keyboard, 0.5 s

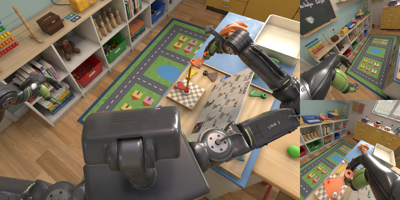R 221 618 634, -36 92 14, 37 0 93, 23, tips 15 26 124, 24 63 126, 6 64 125, -10 43 56, -22 41 51. L -383 566 405, 32 94 11, 32 1 -95, 63, tips 15 -8 125, 24 -86 126, 6 -86 125, -10 -40 66, -21 -39 59. Base. Camera 1713, -5 84 54, 100 6 0

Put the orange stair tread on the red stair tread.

R> a112 f13 w35 e3 x15 L> a1 w1
